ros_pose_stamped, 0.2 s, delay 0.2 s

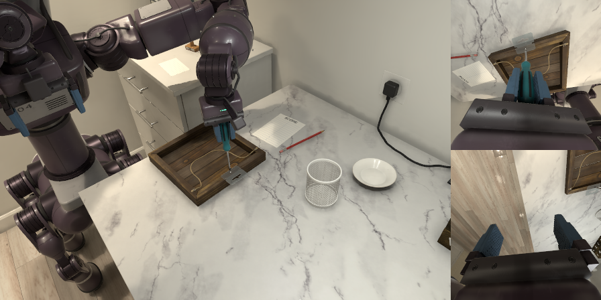R 582 14 360, 0 0 -100, 0 100 0, 94. L 646 347 172, 0 0 -100, -39 -92 0, 24. Camera 1215 3 694, -65 39 -66, 58 81 -10
right_pose: {position: {x: 0.5819, y: 0.0136, z: 0.3601}, orientation: {x: 0.000, y: 1.000, z: 0.000, w: 0.000}}
right_gripper: {position: 0.0940}
left_pose: {position: {x: 0.6464, y: 0.3465, z: 0.1717}, orientation: {x: -0.979, y: 0.202, z: -0.001, w: 0.001}}
left_gripper: {position: 0.0237}

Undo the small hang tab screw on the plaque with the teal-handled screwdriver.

right_pose: {position: {x: 0.5822, y: 0.0136, z: 0.3598}, orientation: {x: 0.000, y: 1.000, z: 0.000, w: 0.000}}
left_pose: {position: {x: 0.6471, y: 0.3466, z: 0.1659}, orientation: {x: -0.979, y: 0.202, z: -0.001, w: 0.001}}
left_gripper: {position: 0.0000}
